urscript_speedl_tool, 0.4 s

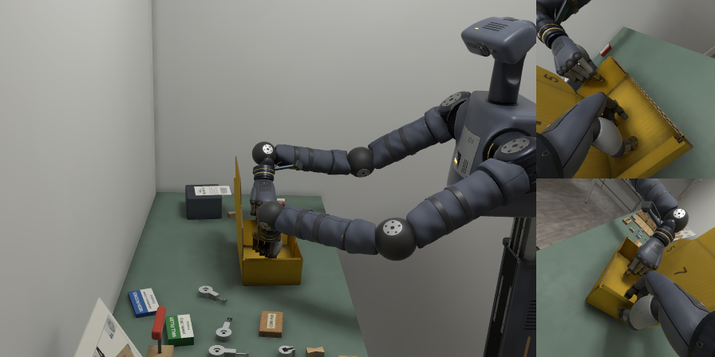R 30 769 1653, -2 99 -10, 7 -10 -99, 1, tips 15 36 123, 16 60 124, 7 45 63, -10 43 56, -22 42 51. L 40 810 1498, -5 100 1, 0 1 -100, 23, tips 16 -20 124, 15 -73 126, 7 -44 74, -10 -40 66, -22 -39 59. Base. Camera 1678, 1 35 94, 100 -4 0

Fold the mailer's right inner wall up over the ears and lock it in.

speedl(in_tool([0.012, -0.004, -0.003, -0.62, 0.04, 0.02]), a=5) # right
rq_move(254) # right
set_thumb([0.000, 0.000, 0.000]) # right
set_index([0.000, 0.000, 0.000]) # right
set_middle([0.000, 0.000, 0.000]) # right
set_ring([0.000, 0.000, 0.000]) # right
set_little([0.000, 0.000, 0.000]) # right
speedl(in_tool([0.000, 0.000, 0.000, 0.00, 0.00, 0.00]), a=5) # left
rq_move(233) # left
set_thumb([0.000, 0.000, 0.000]) # left
set_index([0.002, 0.003, -0.002]) # left
set_middle([0.000, 0.000, 0.000]) # left
set_ring([0.000, 0.000, 0.000]) # left
set_little([0.000, 0.000, 0.000]) # left
set_base([0.000, 0.000, 0.000])
